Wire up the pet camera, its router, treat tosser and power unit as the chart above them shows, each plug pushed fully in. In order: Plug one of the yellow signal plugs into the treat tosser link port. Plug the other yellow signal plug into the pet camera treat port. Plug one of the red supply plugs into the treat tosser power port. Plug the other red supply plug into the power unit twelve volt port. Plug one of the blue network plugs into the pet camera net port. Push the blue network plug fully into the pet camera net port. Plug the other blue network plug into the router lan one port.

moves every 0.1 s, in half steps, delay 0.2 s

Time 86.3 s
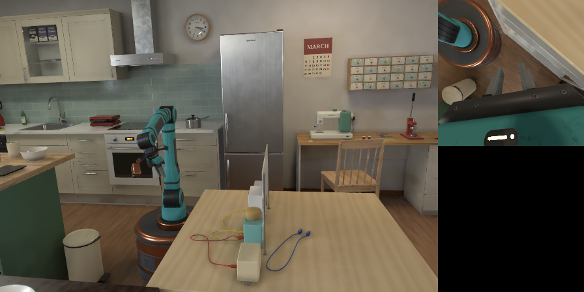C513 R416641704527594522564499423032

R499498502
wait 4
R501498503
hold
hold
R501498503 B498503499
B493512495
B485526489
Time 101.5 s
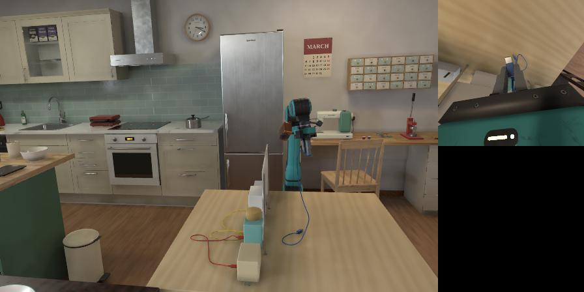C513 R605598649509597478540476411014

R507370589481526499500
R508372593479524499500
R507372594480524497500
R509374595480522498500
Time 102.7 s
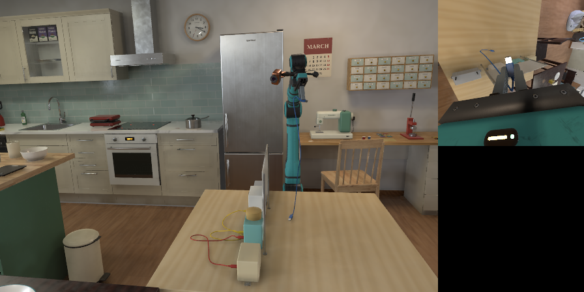C513 R609537694498583444501444417014

R487396575472522495500
R483402568473522495500
R479406564474522495500
R476410561473522496500
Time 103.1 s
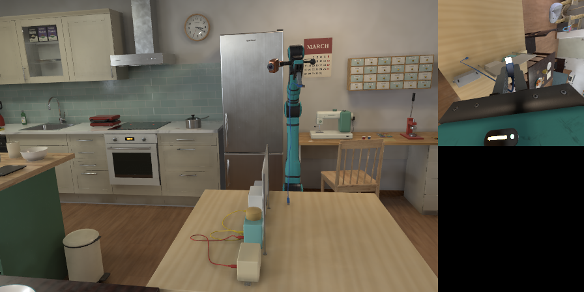C513 R607519707493573432489432428014

R471412556474520498500
R466412553473518502500
R460410550472516506500
R454408546470514516500
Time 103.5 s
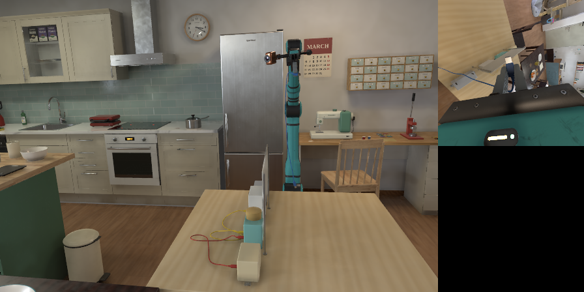C513 R603505716486563423479422440014

R447408542472510525500
R444418530476506532500
R443428522481504535500
R442442514487504537500
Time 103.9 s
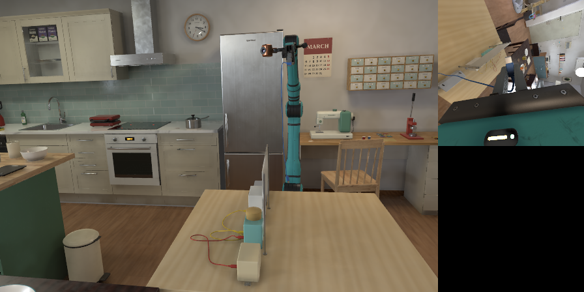C513 R595490723476548416483413455014

R441452511491506536500
R433462510493508535500
R421470511497510534500
R402478512500514534500
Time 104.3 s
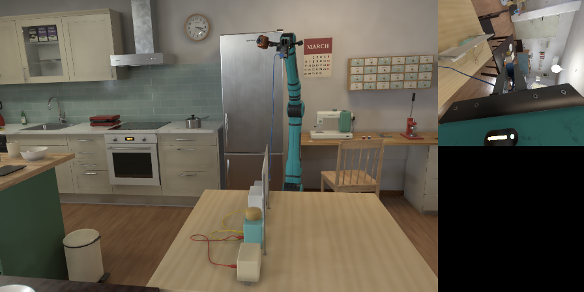C513 R585481725465536414500408461014

R386486511503518534500
R375496510506520533500
R371502509508520530500
R369506510510520525500
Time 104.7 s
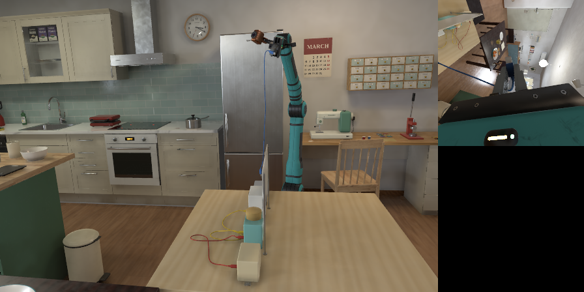C513 R569478727453529417515410460014

R369506510513520522500
R369506510512520519500
R371508510514520518500
R373508510513518517500
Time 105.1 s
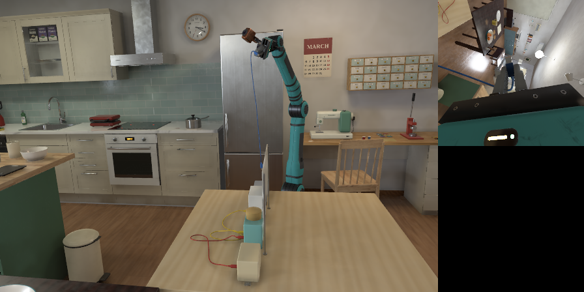C513 R548479728441526424523415453014

R378506509514516514500
R396504507512514512500
R420504506509510509500
R454500505
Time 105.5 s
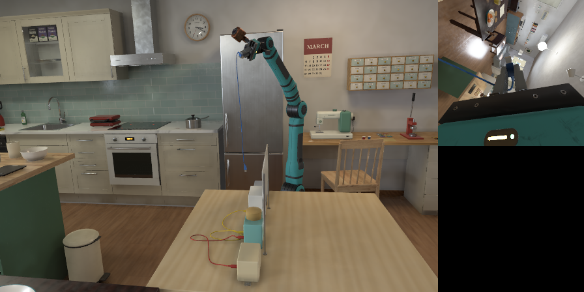C513 R527480729432526432526421444014

hold
hold
R500498502500502500500
hold
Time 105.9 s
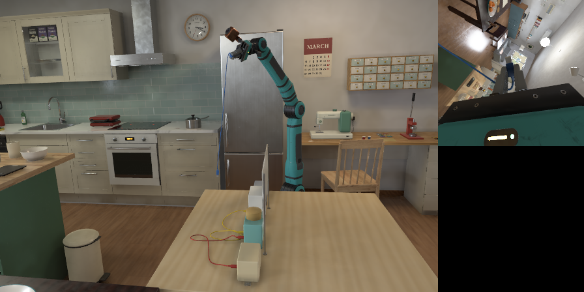C513 R519481729428526435526424441014

R502498502
hold
hold
hold
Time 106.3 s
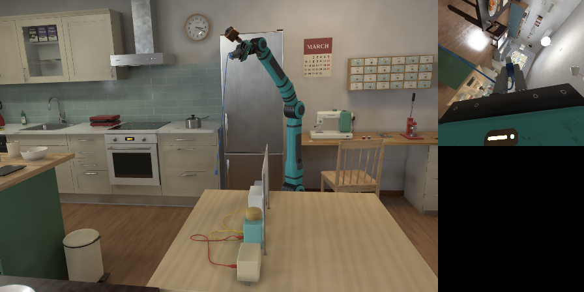C513 R518481729428526436526424441014

hold
R505498503
hold
hold
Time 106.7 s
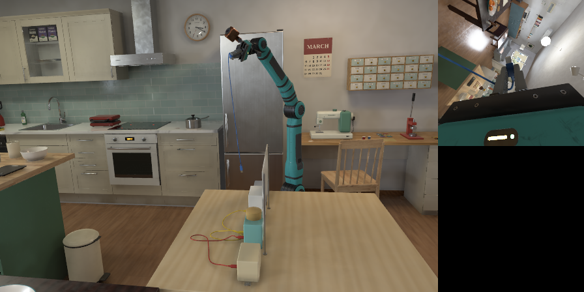C513 R518481729428526436526424441014

hold
hold
hold
hold
